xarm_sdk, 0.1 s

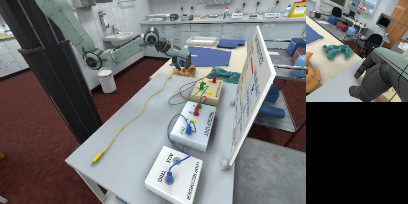R 648 299 101, 8 28 -96, 91 36 19, 12, tips 20 35 149, 21 78 150, 8 53 89, -14 49 80. Base. Camera 883 -455 433, -42 69 -59, 88 47 -8
arm.set_servo_cartesian([647.6, 299.1, 101.2, 168.9, -13.0, 114.3])
arm.set_gripper_position(85)
arm.move_thumb(19.6, 34.7, 148.5)
arm.move_index(20.6, 78.2, 150.1)
arm.move_middle(7.8, 52.5, 89.3)
arm.move_ring(-13.7, 48.8, 79.7)
base.move(0.0, 0.0, 0.0)

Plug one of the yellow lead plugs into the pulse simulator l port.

arm.set_servo_cartesian([631.2, 297.5, 97.8, 170.4, -20.9, 108.9])
arm.set_gripper_position(87)
arm.move_thumb(19.5, 34.9, 148.5)
arm.move_index(20.6, 78.0, 149.7)
arm.move_middle(7.4, 52.8, 89.2)
arm.move_ring(-13.7, 48.8, 79.8)
